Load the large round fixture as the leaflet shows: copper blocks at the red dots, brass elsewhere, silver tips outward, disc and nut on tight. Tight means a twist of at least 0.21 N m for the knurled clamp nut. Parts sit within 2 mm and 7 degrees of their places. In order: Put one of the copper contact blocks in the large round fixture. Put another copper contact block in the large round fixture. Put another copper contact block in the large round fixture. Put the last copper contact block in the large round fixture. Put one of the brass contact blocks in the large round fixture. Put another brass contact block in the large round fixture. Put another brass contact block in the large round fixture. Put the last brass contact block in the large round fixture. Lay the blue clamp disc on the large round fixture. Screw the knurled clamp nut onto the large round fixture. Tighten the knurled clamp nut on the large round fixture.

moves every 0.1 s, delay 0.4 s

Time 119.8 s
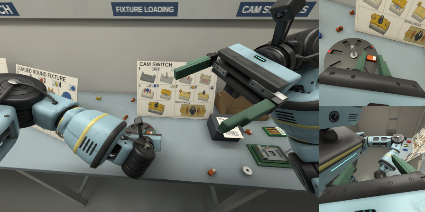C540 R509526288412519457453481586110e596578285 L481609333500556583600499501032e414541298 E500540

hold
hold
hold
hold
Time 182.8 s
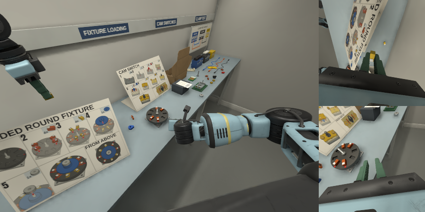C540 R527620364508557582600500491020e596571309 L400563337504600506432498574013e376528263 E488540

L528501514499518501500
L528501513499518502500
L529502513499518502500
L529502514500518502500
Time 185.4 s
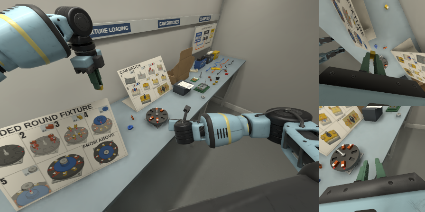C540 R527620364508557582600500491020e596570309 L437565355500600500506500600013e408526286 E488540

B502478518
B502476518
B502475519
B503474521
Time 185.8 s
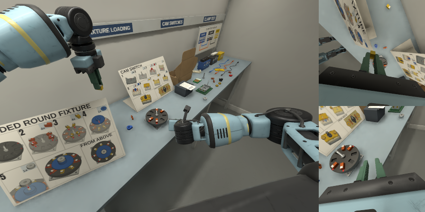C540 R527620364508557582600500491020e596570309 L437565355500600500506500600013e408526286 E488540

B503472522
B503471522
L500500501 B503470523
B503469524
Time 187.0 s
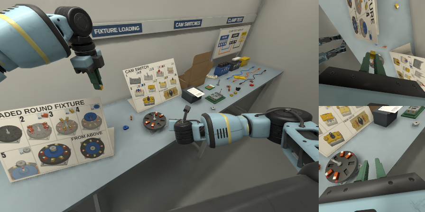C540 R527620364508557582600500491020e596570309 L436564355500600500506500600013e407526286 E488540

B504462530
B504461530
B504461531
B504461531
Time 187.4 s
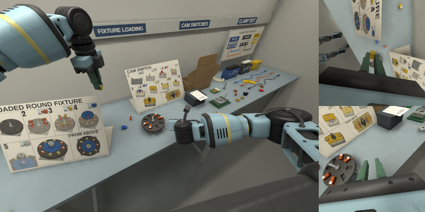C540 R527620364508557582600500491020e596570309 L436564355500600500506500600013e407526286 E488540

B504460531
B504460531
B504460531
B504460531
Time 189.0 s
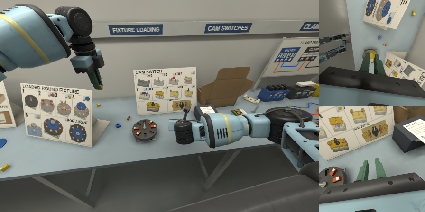C540 R527620364508557582600500491020e596570309 L436564355500600500506500600013e407526286 E488540

B504464528
B503465527
B503466526
B503467526
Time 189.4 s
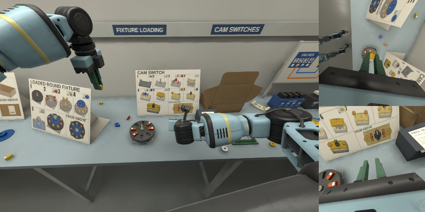C540 R527620364508557582600500491020e596570309 L436565355500600500506500600013e407526286 E488540

B503468526
B503469524
B503470523
B503471523
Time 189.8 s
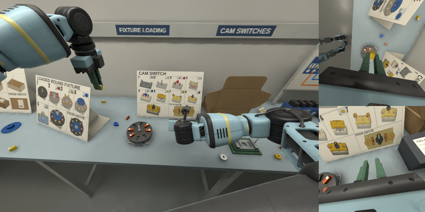C540 R527620364508557582600500491020e596571309 L436565355500600500506500600013e407526286 E488540

B503473522
B502474520
B502475519
B502476519
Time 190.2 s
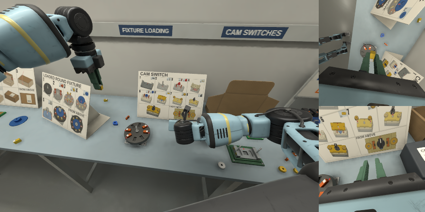C540 R527620364508557582600500491020e596570309 L436564355500600500506500600013e407526286 E488540

B502477518
B502479517
B502480516
B502482514
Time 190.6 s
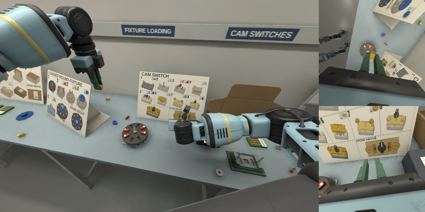C540 R527620364508557582600500491020e596570309 L436565355500600500506500600013e407526286 E488540

B501483513
B501485512
B501486511
B501488509
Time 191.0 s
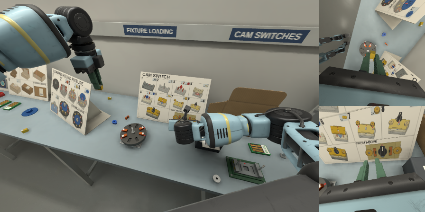C540 R527620364508557582600500491020e596570309 L436564355500600500506500600013e407526286 E488540

B501489508
B501491507
B501492506
B500494505
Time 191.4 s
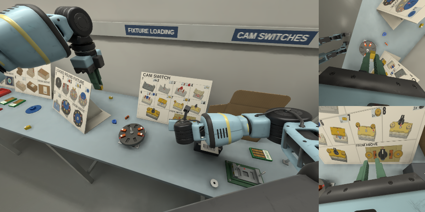C540 R527620364508557582600500491020e596570309 L436564355500600500506500600013e407526286 E488540

B500496504
hold
B500499500
hold
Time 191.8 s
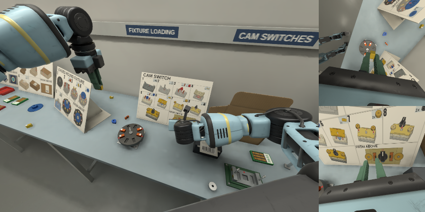C540 R527620364508557582600500491020e596570309 L436564355500600500506500600013e407526286 E488540

hold
hold
hold
L502506498500505500500
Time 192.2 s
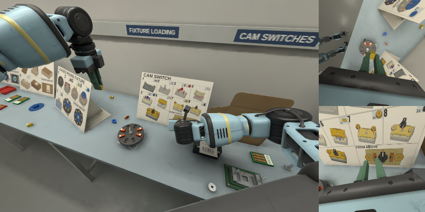C540 R527620364508557582600500491020e596570309 L436564355500600500506500600013e407526286 E488540

L505512495500511500500
L506517494499515499500
L507519494499517499500
L507521493500518499500
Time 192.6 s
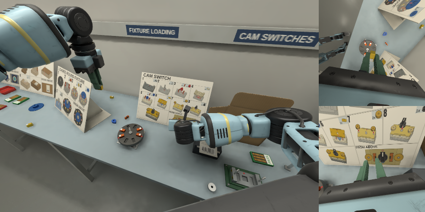C540 R527620364508557582600500491020e596570309 L436564355500600500506500600013e407526286 E488540

L506521493500518500500
L506520494499518500500
L507520494499518499500
L506521494499518499500e495508499
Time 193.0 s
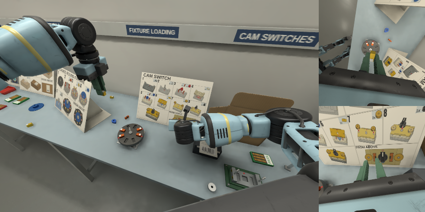C540 R527620364508557582600500491020e596570309 L439571353501600499527500596013e404530286 E488540

L505521494500518500500
L506520494500518500500
L506521494499518499500
L506521495499518499500
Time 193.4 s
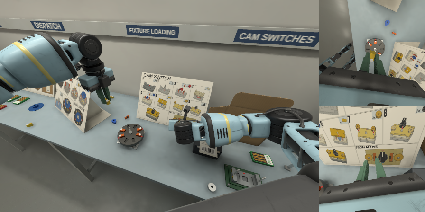C540 R527620364508557582600500491020e596570309 L442581350502600498553500585013e402536285 E488540

L506521495499518500500
L505521495499518500500
L505521494499518500500
L505521494500517500500
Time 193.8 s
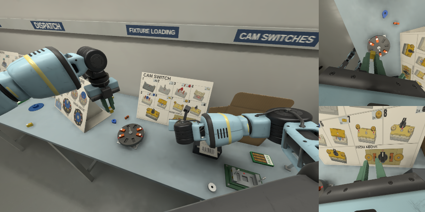C540 R527620364508557582600500491020e596570309 L444590347502600498574500567013e400540285 E488540

L505521495500517499500e500508500
L505521495499518499500
L506520495499518500500
L505522494499518500500
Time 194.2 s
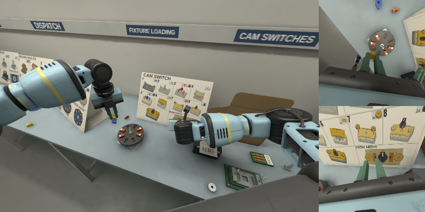C540 R527620364508557582600500491020e596570309 L447599344501600496590501544013e400545285 E488540

L505521495499518500500
L505521495500518500500
L505521495500518500500
L504521496499518500500
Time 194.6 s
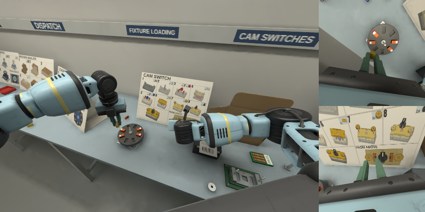C540 R527621364508557582600500491020e596571309 L449609342501600495598500518013e400550286 E488540

L503520497499517500500
L502518498500514501500e503505501
L501513499500510501500
L501506499500506500500
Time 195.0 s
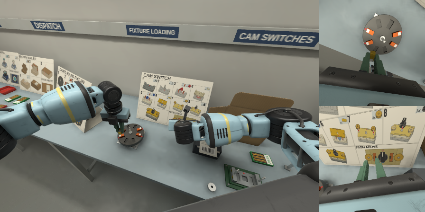C540 R527621364508557582600500491020e596571309 L451619340499600494599500490013e401555286 E488540

hold
hold
hold
hold
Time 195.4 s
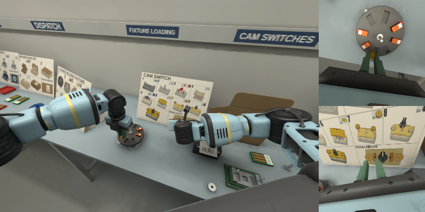C540 R527620364508557582600500491020e596571309 L452626339497600493595501469013e403558287 E488540

hold
L500500499
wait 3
L505507500499498500500
L509513501498497500500
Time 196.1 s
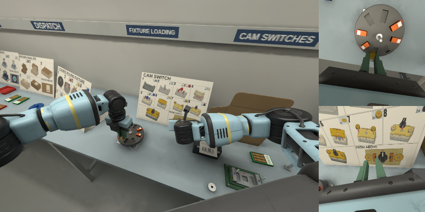C540 R527620364508557582600500491020e596570309 L452627339498600493594500467013e403558286 E488540

L507512501499498500500
L502507501
L500506499
L500506499
L500505500
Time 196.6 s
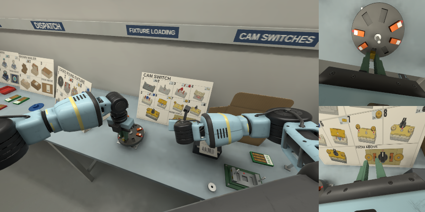C540 R527620364508557582600500491020e596571309 L454630338498600492595500469013e405560287 E488540

L500505501
hold
hold
hold
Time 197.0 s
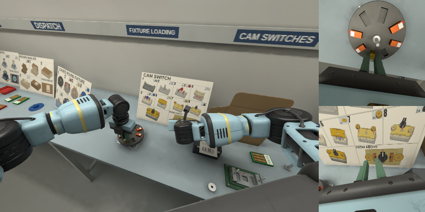C540 R527620364508557582600500491020e596570309 L455633338498600492595500470013e406562287 E488540

L500500500500500500510
L500500500500500500507
hold
hold
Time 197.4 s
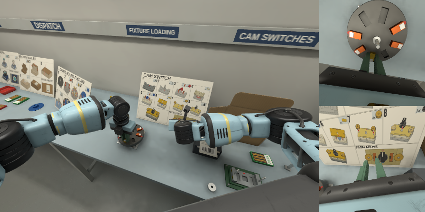C540 R527620364508557582600500491020e596570309 L455634339498600492595500470013e406562287 E488540

hold
hold
hold
hold
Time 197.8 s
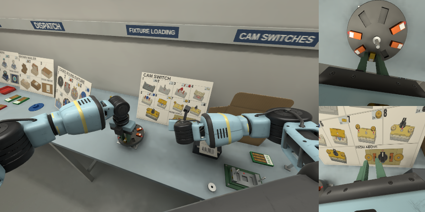C540 R527620364508557582600500491020e596570309 L455634339498600492595500470023e406562287 E488540

R505485501498501500524 L500493500
R512469501497503500500 L498486500500499499500
R518459502496504500500 L493482500504497498500
R522456503495504500500 L485484498508494498500
R525454505495504501500 L475485499511492498500e465488483
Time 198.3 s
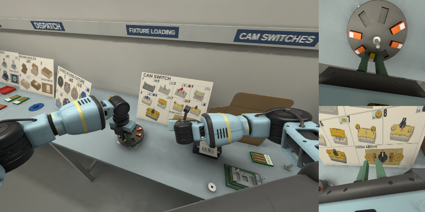C540 R527620364508558581600500491021e596570309 L455634338498600492595500470020e406562287 E488540

R527455505496505501500 L468486500512490497500
R531457506496505500500 L464490500513490497500
R534459506496505500500 L463492501513490498500
R538463507496505500500 L463495503513490498500
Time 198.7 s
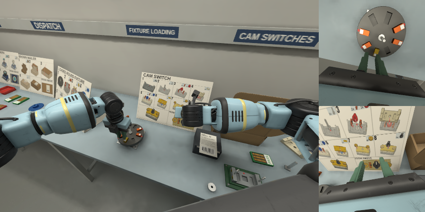C540 R535601365512563577599500485044e603561307 L450626338500600500597500476020e399559285 E488540

R541467509496505501500e519482484 L463497504514490499500
R544472510496506501500e520485482 L462498505514490500500
R546475510497506501500e519489481 L463499505514490500500
R549480510497505500500 L463501506513490500500
